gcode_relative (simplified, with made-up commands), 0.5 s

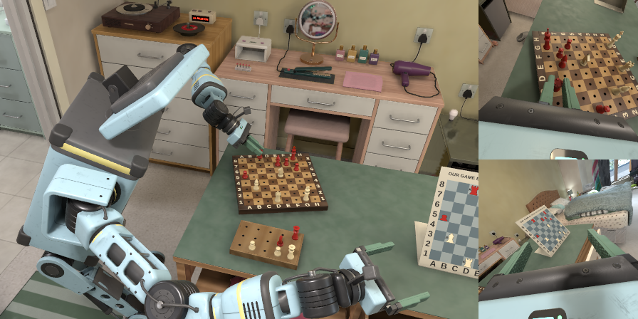R 787 -454 1168, 93 35 -8, 34 -93 -15, 110. L 521 205 996, 76 -21 -61, -26 -97 1, 16. Base. Camera 431 -981 1848, 1 80 -60, 100 0 2

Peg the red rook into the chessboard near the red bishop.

T2 G91 G1 X-0.1 Y0.6 Z-10.6 A0.0 B0.0 C0.0 S0.0
